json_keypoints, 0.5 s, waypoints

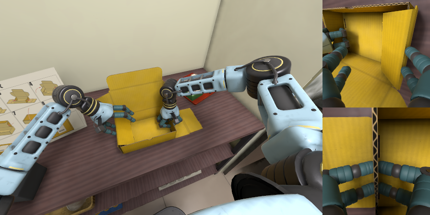R 467 -239 6, -11 1 -99, 12 99 0, 0, tips 19 -7 108, 19 7 108, -19 7 108, -19 -6 108. L 495 -26 116, -6 -53 -84, 10 84 -54, 88, tips 19 52 131, 19 -52 131, -19 -52 131, -19 52 131. Base. Camera 126 -34 575, 61 -28 -74, -42 -91 0
{"right": {"points": [479.9, -240.1, 125.8, 465.8, -248.7, 6.5, 468.1, -228.8, 6.5], "thumb": [18.6, -6.5, 107.5], "index": [18.6, 7.0, 107.6], "middle": [-18.6, 7.3, 108.4], "ring": [-18.6, -6.3, 107.7]}, "left": {"points": [502.2, 37.9, 216.8, 500.3, 19.4, 86.5, 489.1, -71.4, 144.5], "thumb": [18.8, 52.4, 131.1], "index": [18.6, -52.1, 131.2], "middle": [-18.6, -52.2, 131.2], "ring": [-18.6, 51.6, 131.0]}, "base": [0.0, 0.0, 0.000]}

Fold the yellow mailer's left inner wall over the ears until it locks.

{"right": {"points": [478.8, -240.2, 122.8, 465.2, -248.7, 3.5, 467.5, -228.9, 3.5], "thumb": [18.5, -0.9, 103.3], "index": [18.6, -1.2, 102.1], "middle": [-18.6, -0.3, 103.5], "ring": [-18.6, 1.5, 102.3]}, "left": {"points": [502.3, 33.8, 216.6, 500.7, 14.5, 86.5, 489.0, -75.4, 144.6], "thumb": [18.7, 50.2, 131.1], "index": [18.6, -52.3, 131.4], "middle": [-18.6, -52.6, 131.1], "ring": [-18.6, 50.0, 131.7]}, "base": [0.0, -0.3, -0.001]}
